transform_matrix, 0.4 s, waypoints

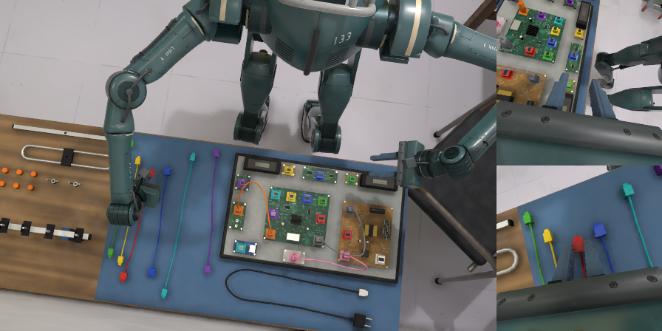R 446 -387 35, -60 7 -80, 11 99 1, 17. L 356 214 158, 1 -73 -69, -100 -1 -1, 34. Base. Camera 666 -87 1420, -21 -2 -98, -14 99 1
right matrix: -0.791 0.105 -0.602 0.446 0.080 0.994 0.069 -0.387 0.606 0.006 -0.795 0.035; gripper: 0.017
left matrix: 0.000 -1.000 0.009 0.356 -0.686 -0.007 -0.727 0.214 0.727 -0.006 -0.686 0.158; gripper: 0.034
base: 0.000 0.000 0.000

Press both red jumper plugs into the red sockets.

right matrix: -0.806 0.140 -0.575 0.436 0.112 0.990 0.084 -0.355 0.581 0.004 -0.814 0.120; gripper: 0.000
left matrix: 0.000 -1.000 0.009 0.355 -0.686 -0.007 -0.727 0.214 0.727 -0.006 -0.686 0.158
